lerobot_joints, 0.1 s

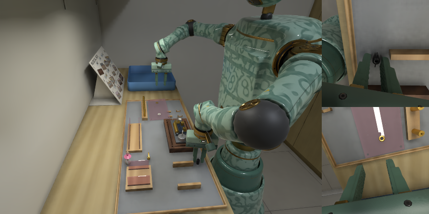R joints 102 70 -110 119 110 -90 -14, 398 -334 137, 0 0 -100, 100 0 0, 37. L joints 89 42 -123 129 81 -78 14, 304 178 30, 0 1 -100, 97 -23 -1, 18. Torso joints 340. Base. Camera 528 703 570, -11 -86 -49, -99 11 3
{"right_j1.pos": 101.7, "right_j2.pos": 70.3, "right_j3.pos": -110.3, "right_j4.pos": 119.1, "right_j5.pos": 110.2, "right_j6.pos": -89.8, "right_j7.pos": -14.3, "right_grip.pos": 34, "left_j1.pos": 89.2, "left_j2.pos": 42.5, "left_j3.pos": -123.1, "left_j4.pos": 129.5, "left_j5.pos": 81.4, "left_j6.pos": -77.8, "left_j7.pos": 14.1, "left_grip.pos": 16, "t1.pos": 340.1, "forward.pos": 0.0, "left.pos": 0.0, "turn_left.pos": 0.0}

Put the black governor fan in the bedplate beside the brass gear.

{"right_j1.pos": 101.7, "right_j2.pos": 70.3, "right_j3.pos": -110.3, "right_j4.pos": 119.1, "right_j5.pos": 110.2, "right_j6.pos": -89.8, "right_j7.pos": -14.3, "right_grip.pos": 34, "left_j1.pos": 89.1, "left_j2.pos": 42.4, "left_j3.pos": -123.1, "left_j4.pos": 129.5, "left_j5.pos": 81.3, "left_j6.pos": -77.8, "left_j7.pos": 14.3, "left_grip.pos": 0, "t1.pos": 340.1, "forward.pos": -0.1, "left.pos": 0.0, "turn_left.pos": 0.0}
